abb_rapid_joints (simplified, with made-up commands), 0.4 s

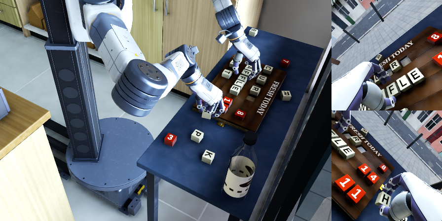R joints 90 69 -122 139 -154 75 -76, 408 -274 809, 0 0 -100, 95 -30 0, 26, tips 15 26 124, 24 66 126, 7 67 125, -9 40 60, -21 40 54. L joints 81 15 -101 93 48 -57 64, 559 -69 814, -1 0 -100, -88 47 1, 38, tips 15 -21 125, 24 -73 125, 7 -74 125, -10 -40 65, -21 -38 58. Torso joints 635. Base. Camera 257 -1086 1588, 1 72 -69, 100 1 3
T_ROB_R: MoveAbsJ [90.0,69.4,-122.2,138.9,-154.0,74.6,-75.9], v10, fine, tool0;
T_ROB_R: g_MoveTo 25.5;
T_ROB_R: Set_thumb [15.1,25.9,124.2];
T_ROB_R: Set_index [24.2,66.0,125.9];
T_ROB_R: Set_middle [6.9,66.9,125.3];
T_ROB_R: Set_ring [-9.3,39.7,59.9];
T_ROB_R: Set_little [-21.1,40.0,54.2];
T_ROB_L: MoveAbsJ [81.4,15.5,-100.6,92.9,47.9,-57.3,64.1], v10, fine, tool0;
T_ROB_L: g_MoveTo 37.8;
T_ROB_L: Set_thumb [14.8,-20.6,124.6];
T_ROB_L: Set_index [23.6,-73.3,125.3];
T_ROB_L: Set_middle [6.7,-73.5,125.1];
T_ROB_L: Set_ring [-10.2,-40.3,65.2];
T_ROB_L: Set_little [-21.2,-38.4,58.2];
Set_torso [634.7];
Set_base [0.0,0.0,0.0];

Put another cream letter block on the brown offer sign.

T_ROB_R: MoveAbsJ [94.2,57.1,-117.7,134.2,-143.3,81.1,-72.5], v200, fine, tool0;
T_ROB_R: g_MoveTo 10.8;
T_ROB_R: Set_thumb [16.3,34.7,122.2];
T_ROB_R: Set_index [23.2,60.1,123.9];
T_ROB_R: Set_middle [5.7,62.9,123.4];
T_ROB_R: Set_ring [-9.5,40.6,57.3];
T_ROB_R: Set_little [-21.2,41.2,51.7];
T_ROB_L: MoveAbsJ [84.3,24.9,-100.4,97.6,54.2,-52.2,53.0], v150, fine, tool0;
T_ROB_L: g_MoveTo 37.4;
T_ROB_L: Set_thumb [14.9,-20.7,124.7];
T_ROB_L: Set_index [23.3,-73.2,125.3];
T_ROB_L: Set_middle [6.6,-73.6,125.0];
T_ROB_L: Set_ring [-10.3,-40.7,65.9];
T_ROB_L: Set_little [-21.2,-39.4,59.2];
